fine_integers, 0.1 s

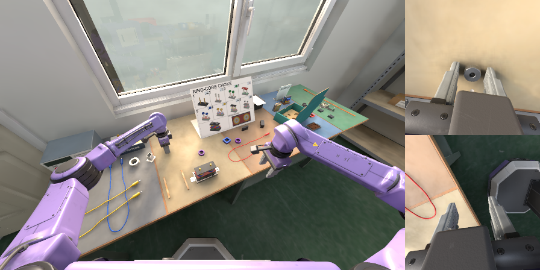R 413 -268 884, 0 0 -100, -98 -18 0, 51. L 608 210 768, 0 0 -100, -91 -41 0, 42. Base. Head 0 47. Camera 130 0 1393, 68 0 -73, 0 -100 0
41337,-26808,88359,24170,-20053,87,5072,60769,20993,76779,26337,-17098,18,4200,0,0,0,8,8207

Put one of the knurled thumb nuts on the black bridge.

41327,-26821,88357,24170,-20055,86,5072,60764,20983,76683,26341,-17099,33,200,-1,0,3,29,8203
